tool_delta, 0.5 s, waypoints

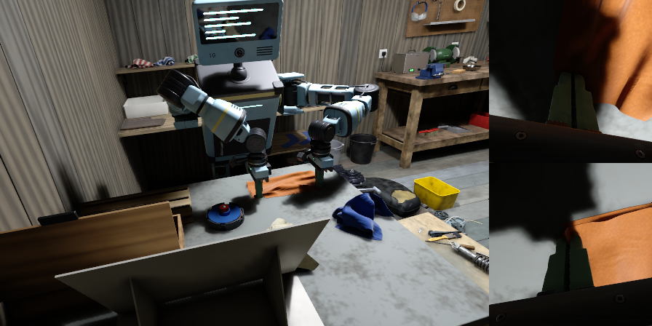R 16 543 905, 0 100 0, -22 0 98, 2. L 244 544 958, -1 100 1, -22 -1 98, 2. Base. Camera 558, -3 42 91, 100 7 0

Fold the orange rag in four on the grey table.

R500500504501500500498 L499499484500500500498 B500500500
